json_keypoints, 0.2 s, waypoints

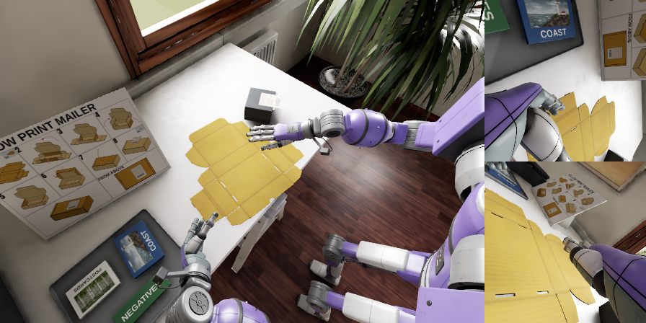R 498 -213 786, 33 -1 -94, 86 42 29, 30, tips 56 103 74, 26 143 96, 4 153 102, -18 145 97. L 541 153 867, 17 -99 -4, -49 -12 87, 96, tips 15 12 123, 21 -106 124, 4 -106 125, -13 -107 122. Base. Camera 380 273 1464, 23 -47 -85, -88 -48 3
{"right": {"points": [458.3, -211.6, 899.6, 476.3, -223.7, 779.0, 518.9, -202.9, 793.4], "thumb": [55.6, 103.5, 74.0], "index": [26.5, 143.2, 96.4], "middle": [4.1, 153.0, 101.6], "ring": [-17.7, 144.7, 97.2]}, "left": {"points": [520.9, 271.4, 871.1, 512.6, 146.5, 916.9, 569.3, 159.9, 816.6], "thumb": [15.1, 12.0, 123.1], "index": [21.1, -105.7, 124.2], "middle": [4.0, -106.2, 125.3], "ring": [-12.5, -106.9, 121.6]}, "base": [0.0, 0.0, 0.000]}

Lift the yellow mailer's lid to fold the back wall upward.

{"right": {"points": [446.2, -169.5, 880.4, 459.0, -179.2, 758.8, 502.2, -156.4, 772.0], "thumb": [54.9, 103.6, 74.4], "index": [26.3, 143.5, 96.8], "middle": [4.0, 153.1, 101.5], "ring": [-17.3, 144.6, 98.0]}, "left": {"points": [521.7, 271.6, 871.7, 512.5, 146.4, 916.5, 569.4, 160.1, 816.4]}, "base": [-0.1, -0.4, 0.000]}
